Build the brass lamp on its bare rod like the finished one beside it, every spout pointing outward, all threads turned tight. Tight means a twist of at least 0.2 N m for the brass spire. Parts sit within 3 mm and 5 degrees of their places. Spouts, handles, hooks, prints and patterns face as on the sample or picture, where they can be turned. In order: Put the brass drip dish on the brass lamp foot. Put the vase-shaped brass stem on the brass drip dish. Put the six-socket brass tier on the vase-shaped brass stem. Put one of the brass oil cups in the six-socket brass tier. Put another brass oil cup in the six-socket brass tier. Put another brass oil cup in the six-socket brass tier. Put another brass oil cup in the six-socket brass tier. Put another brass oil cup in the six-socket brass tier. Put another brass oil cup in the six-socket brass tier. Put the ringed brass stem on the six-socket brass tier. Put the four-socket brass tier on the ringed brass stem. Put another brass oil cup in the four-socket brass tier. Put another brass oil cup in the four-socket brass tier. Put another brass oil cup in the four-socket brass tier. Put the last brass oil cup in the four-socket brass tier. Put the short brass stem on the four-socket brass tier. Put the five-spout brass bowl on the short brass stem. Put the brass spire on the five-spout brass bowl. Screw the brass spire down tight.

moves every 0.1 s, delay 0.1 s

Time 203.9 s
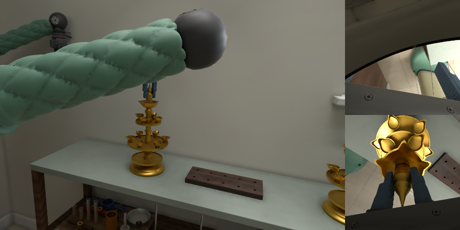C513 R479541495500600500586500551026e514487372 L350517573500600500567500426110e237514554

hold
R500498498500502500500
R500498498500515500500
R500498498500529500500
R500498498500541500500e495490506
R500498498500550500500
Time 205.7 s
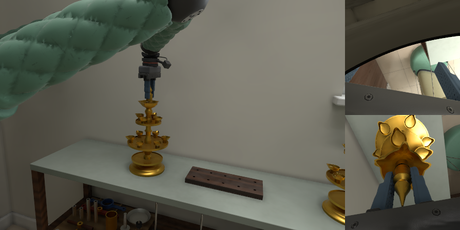C513 R479541495500600500447500415026e502462372 L350516573500600500567500426110e237514554

R500498498500522500500
hold
hold
hold
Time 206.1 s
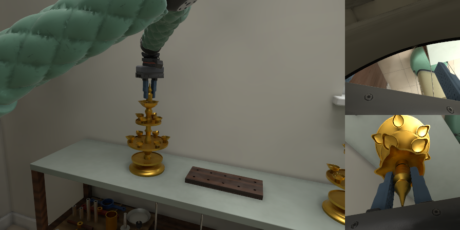C513 R479541495500600500426500432026e501460372 L350517573500600500567500426110e237514554

hold
hold
hold
hold
R500498498500500500510
R500498498500500500509
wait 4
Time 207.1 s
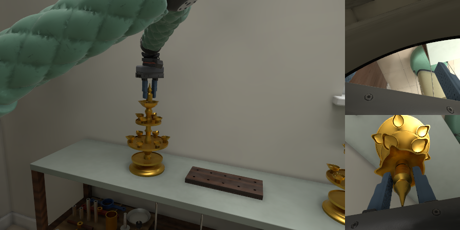C513 R479541495500600500427500432035e501459372 L350516573500600500567500426110e237514554

R499499498500492500500
R499500498500478500500
R500500498500464500500e508516507
R501499498500453500500
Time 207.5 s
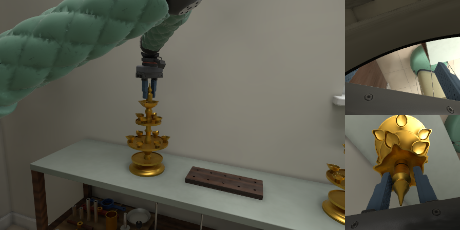C513 R479541495500600500450500413035e503463371 L350517573500600500567500426110e237514554

R500498499500448500500
R500499498500444500500e511524507
R500499498500446500500
R500499498500445500500
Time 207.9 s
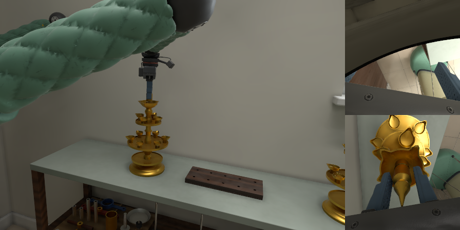C513 R479541495500600500527500404035e507471371 L350517573500600500567500426110e237514554

R499499499500445500500e509521508
R500499499501445500500
R500498498500446500500e507518507
R500499498500445500500
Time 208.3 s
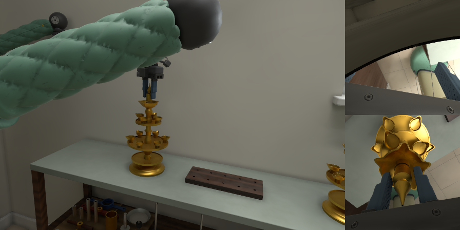C513 R479541495500600500588500452035e511479372 L350517573500600500567500426110e237514554

R499499499500444500500e505517508
R500499498500446500500
R500498498500445500500
R500499498500444500500e505518508
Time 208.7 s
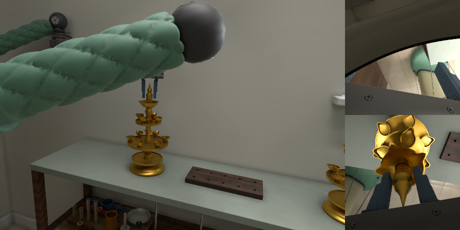C513 R479541495500600500595500532035e514486372 L350517573500600500567500426110e237514554

R500499499500445500500
R500498498500445500500
R500499498500445500500e503515508
R500499498500446500500
